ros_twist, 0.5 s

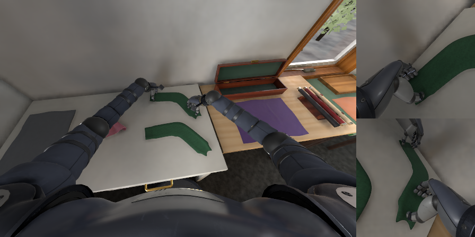R 592 -96 816, 0 0 -100, 82 57 0, 58, tips 15 10 124, 21 84 126, 4 83 125, -12 84 122, -27 86 109. L 721 167 817, 4 0 -100, -99 10 -4, 51, tips 15 -14 124, 21 -80 125, 4 -80 125, -12 -81 122, -28 -83 110. Base. Head 0 57. Camera 120 0 1437, 54 0 -84, 0 -100 0

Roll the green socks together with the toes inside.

right_twist: {linear: {x: 0.000, y: 0.000, z: -0.008}, angular: {x: 0.00, y: 0.00, z: 0.00}}
right_gripper: {position: 0.059}
right_thumb: {thumb_x: 0.000, thumb_y: 0.000, thumb_z: 0.000}
right_index: {index_x: 0.000, index_y: -0.002, index_z: -0.002}
right_middle: {middle_x: 0.000, middle_y: 0.002, middle_z: 0.000}
right_ring: {ring_x: 0.000, ring_y: 0.000, ring_z: 0.000}
right_little: {little_x: 0.000, little_y: 0.000, little_z: 0.000}
left_twist: {linear: {x: 0.000, y: 0.002, z: -0.008}, angular: {x: 0.00, y: 0.00, z: 0.00}}
left_gripper: {position: 0.052}
left_thumb: {thumb_x: 0.000, thumb_y: 0.000, thumb_z: 0.000}
left_index: {index_x: 0.000, index_y: 0.000, index_z: 0.000}
left_middle: {middle_x: 0.000, middle_y: 0.000, middle_z: 0.000}
left_ring: {ring_x: 0.000, ring_y: 0.000, ring_z: 0.000}
left_little: {little_x: 0.000, little_y: 0.000, little_z: 0.000}
cmd_vel: {linear: {x: 0.000, y: 0.000}, angular: {z: 0.000}}
head: {pan: 0.00, tilt: 0.00}
